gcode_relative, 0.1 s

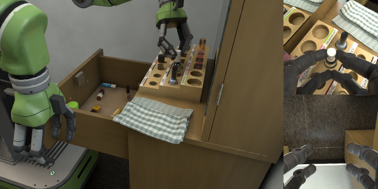R 451 -363 207, 0 0 -100, 0 100 0, 50, tips 18 -33 147, 18 33 147, -18 33 147, -18 -33 147. L 637 12 278, 33 -55 -77, -86 -51 0, 7, tips 18 12 146, 18 -11 146, -18 -4 146, -18 6 146. Base. Camera 725 -613 564, -24 78 -57, 95 30 1

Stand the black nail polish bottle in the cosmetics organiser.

T1 G91 G1 X0.0 Y0.0 Z0.0 A0.0 B0.0 C0.0 S50.3
T2 G91 G1 X0.0 Y-0.1 Z-2.7 A0.0 B0.0 C0.0 S0.0
